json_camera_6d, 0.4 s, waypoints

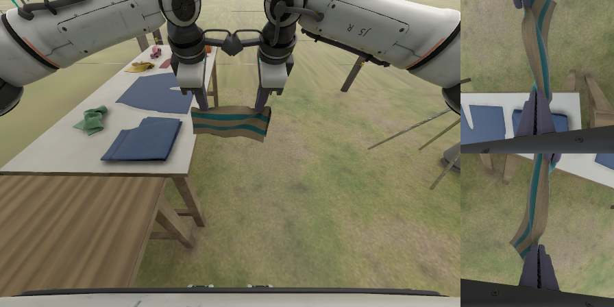R 90 -146 473, 0 36 93, 0 -93 36, 2. L -82 -147 474, 0 36 93, 0 93 -36, 2. Base. Head 0 49. Camera 471, 0 -66 -75
{"right": {"position": [0.090, -0.146, 0.473], "rotation": [-1.000, -0.004, 0.003, 0.005, -0.933, 0.359], "gripper": 0.002}, "left": {"position": [-0.082, -0.147, 0.474], "rotation": [1.000, 0.003, -0.004, -0.004, 0.933, -0.360], "gripper": 0.002}, "base": [0.000, 0.000, 0.000], "head": [0.000, 0.851]}

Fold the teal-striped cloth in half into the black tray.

{"right": {"position": [0.090, -0.146, 0.473], "rotation": [-1.000, -0.002, 0.004, 0.004, -0.934, 0.359], "gripper": 0.000}, "left": {"position": [-0.081, -0.147, 0.473], "rotation": [1.000, 0.004, -0.003, -0.005, 0.933, -0.359], "gripper": 0.003}, "base": [-0.117, 0.000, 0.002], "head": [0.002, 0.851]}
